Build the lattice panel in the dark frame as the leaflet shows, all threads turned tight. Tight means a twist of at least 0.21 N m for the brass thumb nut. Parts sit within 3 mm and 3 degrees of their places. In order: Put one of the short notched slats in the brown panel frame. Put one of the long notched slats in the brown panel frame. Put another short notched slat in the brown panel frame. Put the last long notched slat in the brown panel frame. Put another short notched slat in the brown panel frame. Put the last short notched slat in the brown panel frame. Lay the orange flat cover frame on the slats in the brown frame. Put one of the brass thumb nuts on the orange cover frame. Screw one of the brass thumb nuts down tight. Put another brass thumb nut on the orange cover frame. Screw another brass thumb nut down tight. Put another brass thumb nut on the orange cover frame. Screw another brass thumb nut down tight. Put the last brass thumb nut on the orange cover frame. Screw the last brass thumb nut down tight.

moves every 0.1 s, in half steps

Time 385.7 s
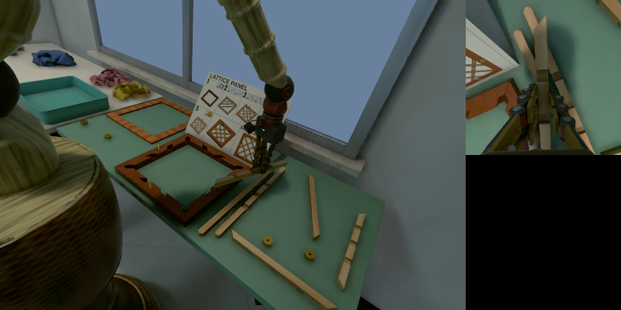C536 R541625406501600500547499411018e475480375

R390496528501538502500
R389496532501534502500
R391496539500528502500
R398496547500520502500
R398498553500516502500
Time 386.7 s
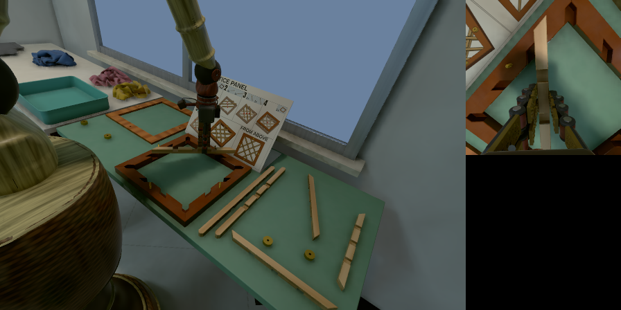C536 R490626430501600500514500401018e449469388

R445522532
R467524517500502502500
R486520507
R498510501
R500502498502500500500
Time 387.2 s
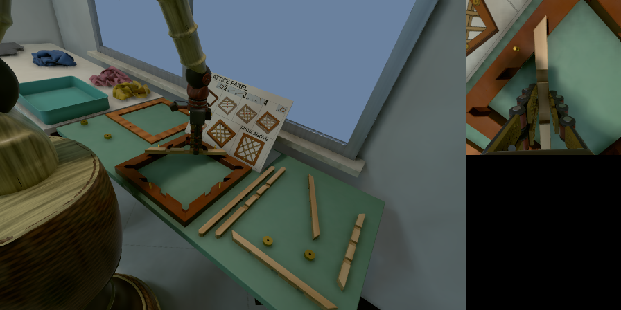C536 R484631434500600499512499401018e448471394

R500496498
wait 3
R500498498
R500498498
hold
hold
R500498498
R501502496500500498500
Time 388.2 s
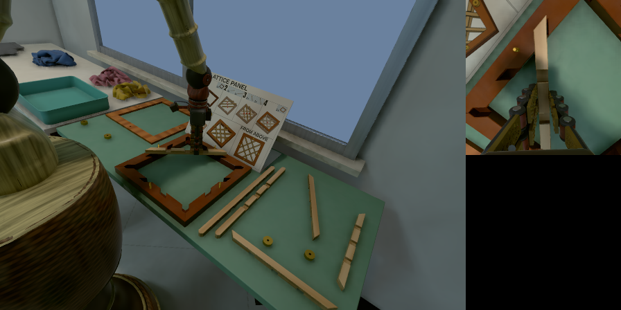C536 R485631434500600500512500401018e448472394

R499506496
R499508496
R499508498
R500508498
R499506498
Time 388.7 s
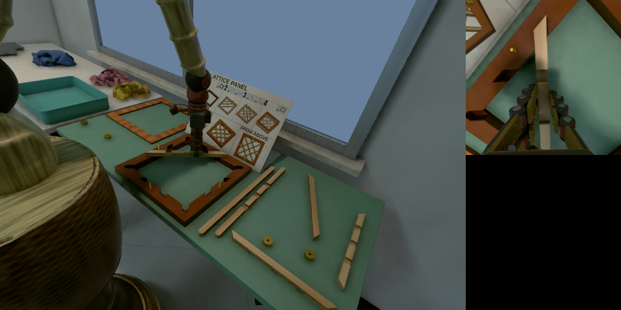C536 R485634433501600500512500401018e449473394

R499506498
R499508498
R500508498
R500506498
R500506498
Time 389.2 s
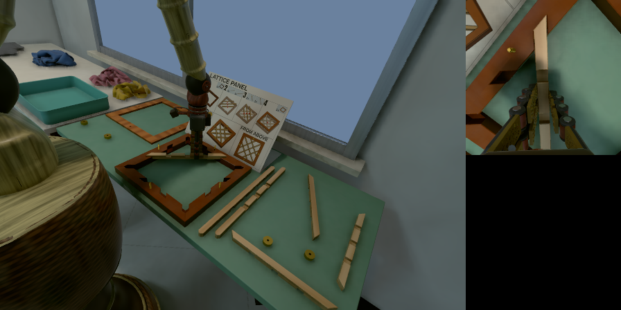C536 R485636433501600500512500401018e450475395

R499506498
R498504500
R498502500
hold
R500500498500500498510
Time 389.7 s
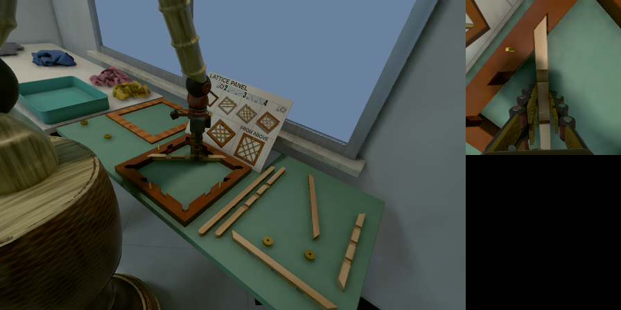C536 R485638433500600500512500401018e450476396

hold
hold
hold
hold
hold
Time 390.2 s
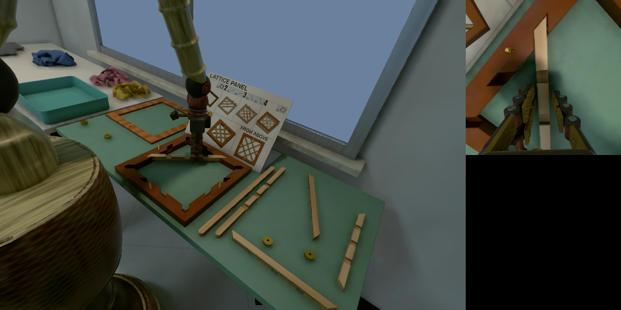C536 R485638433501600500512500401028e450476396

hold
R499498498
hold
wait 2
R499484498
R500470498
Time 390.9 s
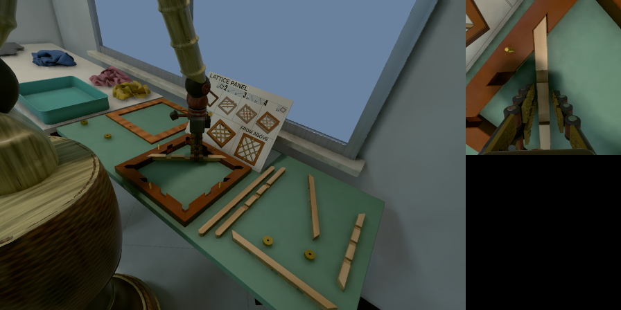C536 R485638433501600500512500401028e450476396

R509454498500498500500
R518446492500494502500
R542448488500488502500
R563460481500480500500
R587476474500474500500
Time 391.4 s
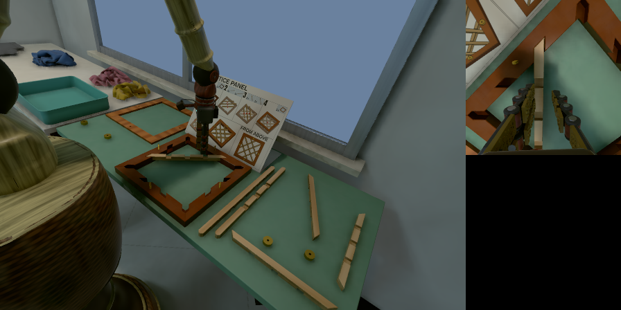C536 R493627431501600500521500402028e450470390

R597490466498470500500
R599498457498468500500
R596500446500466498500
R589500434500466498500
R586498429500466498500
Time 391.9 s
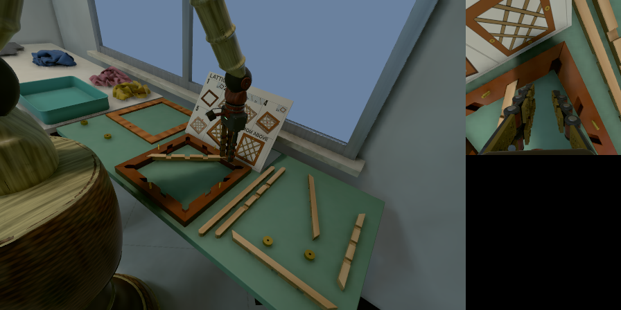C536 R517626420500600501547501412028e463474383

R584498428498466500500
R584498428499466498500
R580500427499466498500
R578502429499468498500
R566506440499472498500
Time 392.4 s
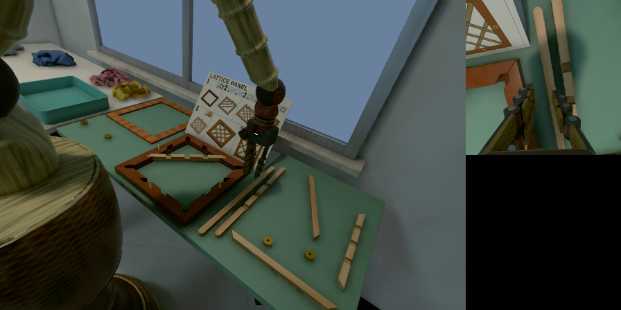C536 R539627402500600501571501430028e474479373

R551512453498478500500
R532514471498486500500
R516512484500494498500
R503506495500498498500
hold
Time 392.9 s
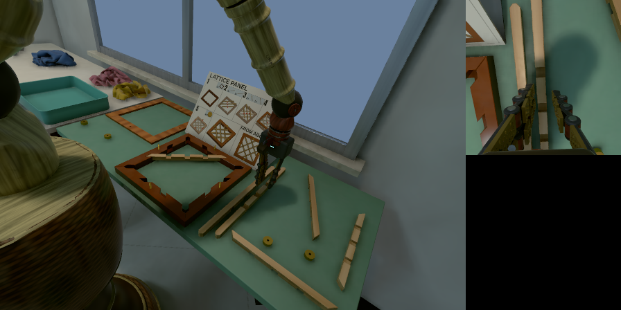C536 R547631394499600501578501438028e480484370

hold
hold
R498496500
hold
R496494499
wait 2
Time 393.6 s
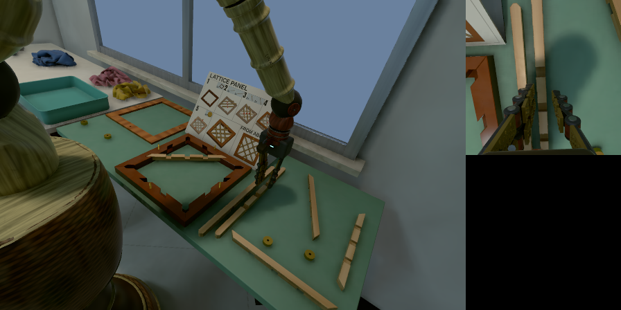C536 R547630395500600500579500438028e480483370

hold
R498508501
R498520501
R496532501
R496534499
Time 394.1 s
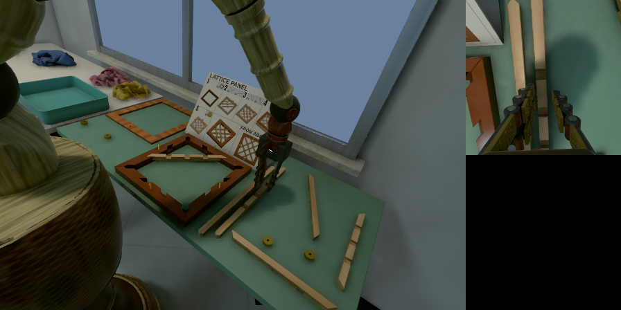C536 R547635395500600500579500438028e481486371

R496532499
R498524500500500498481
R498512500
hold
hold
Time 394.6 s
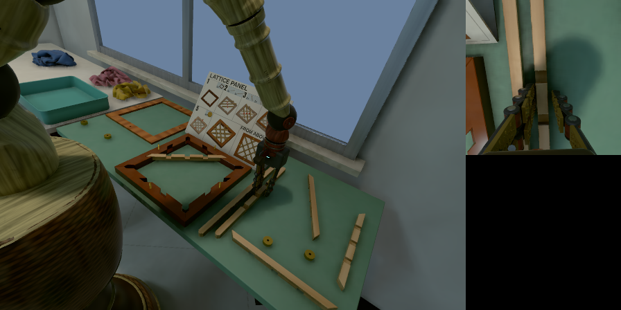C536 R547640395500600500579500438027e483490371

R498496500
hold
hold
hold
hold
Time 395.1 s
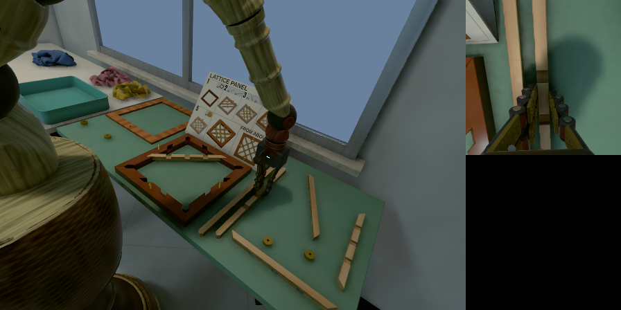C536 R547640395500600500579500438018e483490371

R498484500
R498466500
R499444504500506500500
R496432507500514502500
R498434518500530500500
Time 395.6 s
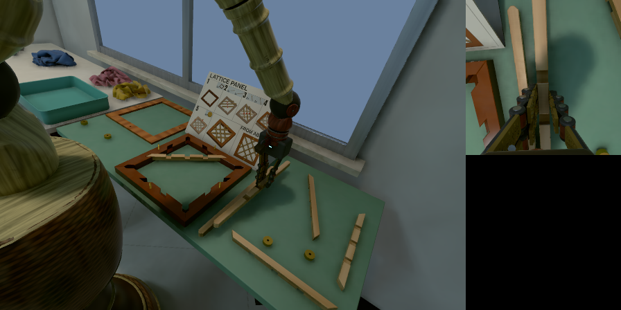C536 R547630396500600500574500433018e480484370

R497448528500544500500
R498470541500560500500
R499486547500568500500
R486496548500566500500
R467498541502558500500
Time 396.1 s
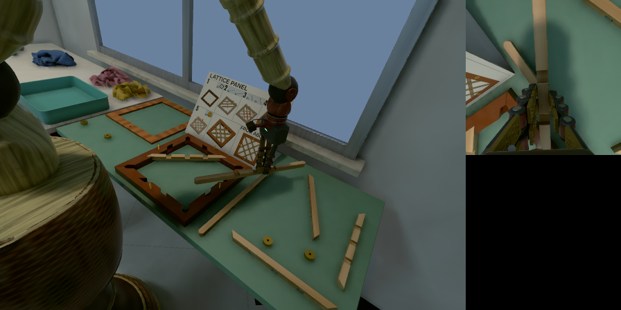C536 R546625407500600500530500405018e477482375

R438496534502544500500
R411494525502528500500
R388494519500514500500
R372496516
R367496514
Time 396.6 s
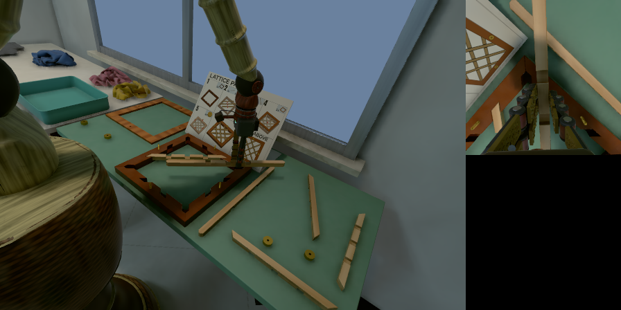C536 R520625413501600500512500401018e465474379

R367498512
R370502511
R378508511
R401518510
R426528508
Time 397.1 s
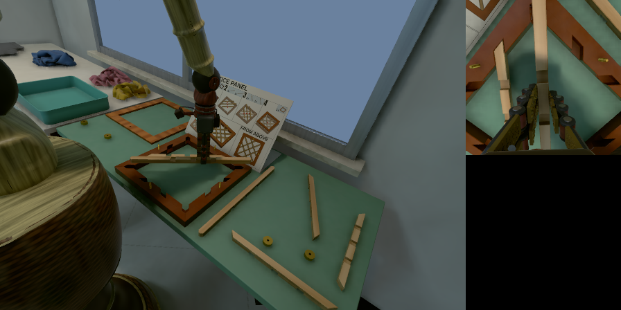C536 R491628415501600500512500401018e450467382

R458530504
R479526501
R494512499
hold
hold
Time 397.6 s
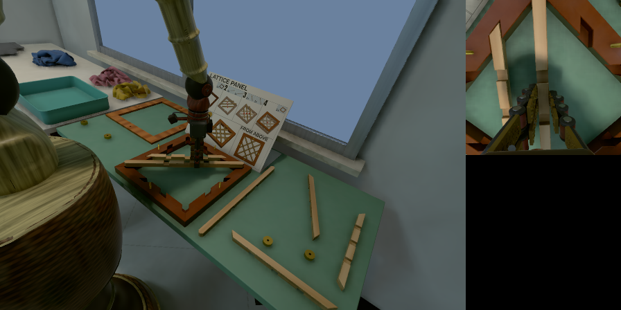C536 R487633416500600500512500401018e450470385

hold
hold
R500502500
R498506500
R499510498
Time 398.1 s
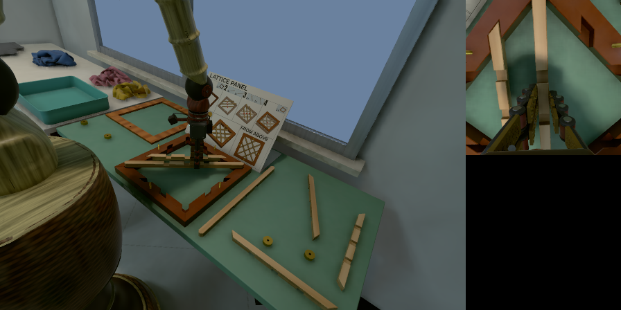C536 R487634416500600500512500401018e451470385

R499508498
R499508498
R498508500
R498510500
R498508500
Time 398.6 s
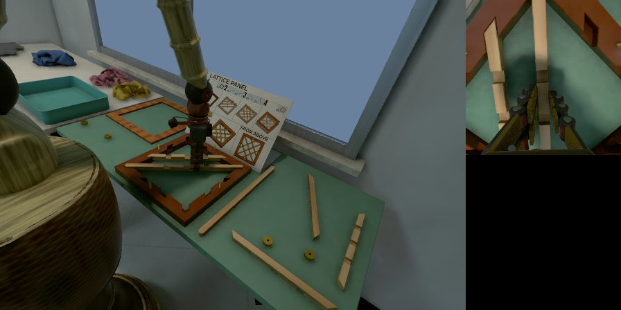C536 R487637416500600500512500401018e452472386

R499506498
R500502498
R500502500
R500500500500500498510
hold
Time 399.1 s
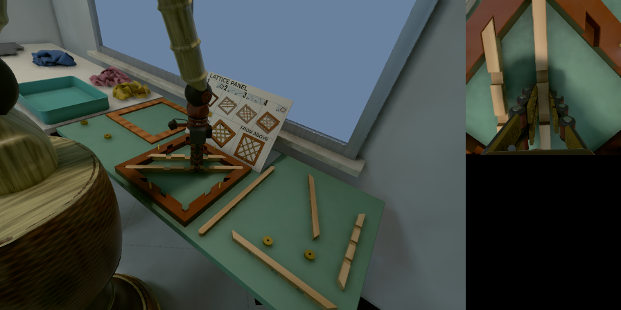C536 R487638416501600500512500401018e453474387

hold
hold
hold
hold
hold
hold
